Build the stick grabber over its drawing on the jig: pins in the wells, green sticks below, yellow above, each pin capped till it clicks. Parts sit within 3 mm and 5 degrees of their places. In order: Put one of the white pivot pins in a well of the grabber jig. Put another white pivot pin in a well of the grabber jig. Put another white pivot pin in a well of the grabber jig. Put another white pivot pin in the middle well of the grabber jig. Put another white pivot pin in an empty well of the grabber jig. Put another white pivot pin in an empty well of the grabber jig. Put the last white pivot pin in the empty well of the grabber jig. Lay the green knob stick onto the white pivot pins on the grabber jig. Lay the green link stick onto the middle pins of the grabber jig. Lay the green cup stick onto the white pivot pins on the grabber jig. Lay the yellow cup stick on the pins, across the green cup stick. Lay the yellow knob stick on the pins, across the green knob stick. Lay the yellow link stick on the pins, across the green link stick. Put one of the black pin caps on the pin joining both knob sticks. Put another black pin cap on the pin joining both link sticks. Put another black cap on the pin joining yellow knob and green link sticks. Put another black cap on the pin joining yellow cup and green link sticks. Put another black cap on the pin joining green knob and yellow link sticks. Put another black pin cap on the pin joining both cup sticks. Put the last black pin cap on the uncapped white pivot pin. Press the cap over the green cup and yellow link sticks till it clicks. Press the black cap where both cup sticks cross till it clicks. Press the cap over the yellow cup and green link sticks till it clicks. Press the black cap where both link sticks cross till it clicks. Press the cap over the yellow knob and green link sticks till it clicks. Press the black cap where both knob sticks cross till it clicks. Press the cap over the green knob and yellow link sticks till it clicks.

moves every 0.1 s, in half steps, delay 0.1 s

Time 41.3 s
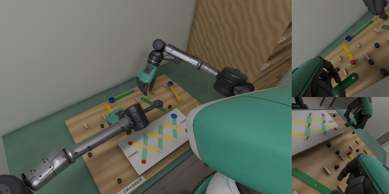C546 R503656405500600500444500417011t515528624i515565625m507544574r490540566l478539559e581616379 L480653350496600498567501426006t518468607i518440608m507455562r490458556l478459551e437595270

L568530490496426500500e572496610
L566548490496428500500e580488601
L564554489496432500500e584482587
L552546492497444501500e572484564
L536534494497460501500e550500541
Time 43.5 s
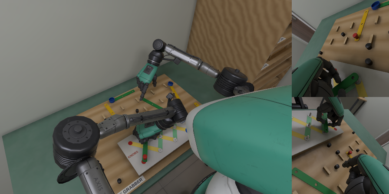C546 R503656406500600500444500417071t515488623i515605624m507544574r490540566l478539559e581616379 L500667347499600493600500493006t518468607i518440608m507455562r490458556l478459551e461594302

Rt500511499i500488501 L501514498
Rt500508494i500489495 L502518501
R501502498t500509489i500490491 L500516500
R501514498t500511484i500489484
R501526498t501510487i501489486
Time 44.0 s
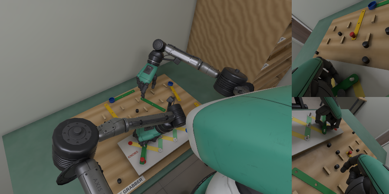C546 R503657405500600500444500417042t516508620i515586621m507544574r490540566l478539559e581616379 L500670347499600495600501490006t517468607i518440608m507455562r490457556l478459551e461595302

R500530500t501511492i501490491 L500500500
R500530500t500501499i500501501
R500536500t500505498i501497498m500500498r500500499l501500499
R500542500t500503499i501496499m499500500r500500501l501500500
R501538498i500499498
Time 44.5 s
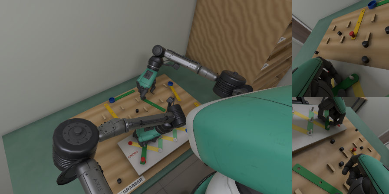C546 R503665405500600500444500417026t516519607i516576610m507544574r490540566l479539559e581619378 L500671347499600495600500491006t517468607i518440608m507455562r490457556l478459551e461596302

R501528498i500497500m500500501r500500501
R500514500502500501500t500499500r500500499
Rt500498500i500498500r500500499
Rt500499500
Rt500503499i500497499m500500499r500500499l500500499
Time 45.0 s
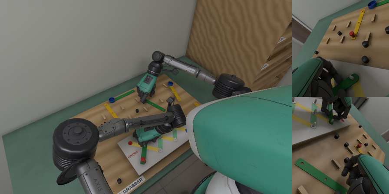C546 R503671405499600501444500417021t516521606i517571607m506544574r490540566l479539559e580622378 L500671347499600495600500491006t517468607i518440608m507455562r490457556l478459551e461596302

R500502500t501505500i501497500m500499500r500500501l500499500 Lt500496498i501505498
R500514500i501495500r500500501l500500501 L501500498t500499499i500502499
R500528500t501503501i501496501m500500501l500500501 L501502498t500501500i500499500
R500528500498500499500t500502500i500496500 Lt500502500
R500520500t500502500i500495500 L500500500t500503500i500497500
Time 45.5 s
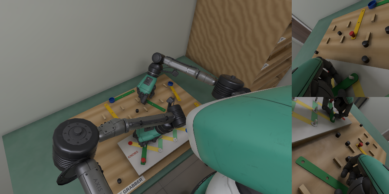C546 R503674405499600500443500418013t517526606i518566608m506543574r490540566l479539560e580623377 L500671347499600495600500491006t517468607i518440608m507455562r490457556l478459551e461596302

Rt500503500i500495500 L500496500t499505500i499494500m500501503r500501502l500501501
R501502498t500503500i500496500 L500492500t500507501i499491500m500502507r500503504l500501503
Rt500504500i500496500 L499486502502502501500t500505500m500502508r500502506l501503504
Rt500504500i500496500 L494476508502506501500m500501507r500501503l501501505
Ri500496501 L481460529501520498500m500499505r500500502
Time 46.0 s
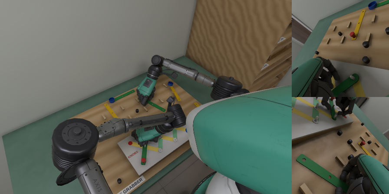C546 R503676405500600500443499418006t517530606i518560607m506543574r490540567l479539560e579624377 L500669347499600496599501490017t517476607i517431608m507457569r490460560l478460554e460595301

Rt500500499i500499499r500500499 L469448550501536498500r500500502l500500502
Rt501503498i501497498m500500498r500500497l500500498 L456448570503550499500l500500502e474458469
R502502501t501506497i501495497m500500497l501500497 L449456582503560499500r500500502e473464466
R502492501m500500497r500500497 L444472587503564499500m500500501r500500502l500500502e470480465
R501480498i501493497m500500497r500500497l501501497 L444486589503566499500r500500502
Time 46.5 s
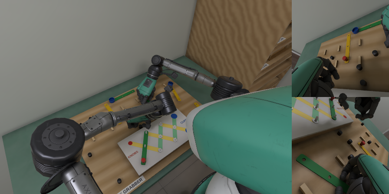C546 R503676405500600500443500418005t518532607i518560608m506544572r490540564l479539558e579624377 L490657364499600497587500451019t517477607i517429608m507456574r490460564l478461558e453586293

R502460490500506500500m500500497r500500497e526484509 L444496589504566500500r500500502
R506446476500516500500m500500497r500500497l500500498 L444500587505564498500
R515444452499532497500m500500497r500500497l500500498 L447500581503560497500
R522450429497546497500 L448500578503558497500e493522497
R528466412496556498500m500500497r500501497l500501498 L459500563503546499500
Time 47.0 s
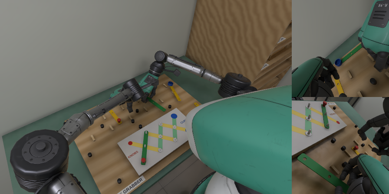C546 R504666400501600500434500425005t518531607i518560608m507544568r490540560l479540555e590622379 L476656384499600499551500414019t517477607i517429608m507456574r490460566l478461559e449590290

R529482399496562500500 L472500544503532499500
R530494393494564499500m500500497l500501498 L487502525503518499500
R530496393494564499500r499501499
R528498396494562499500
R526498402493560501500m500501498r499501499l500501499
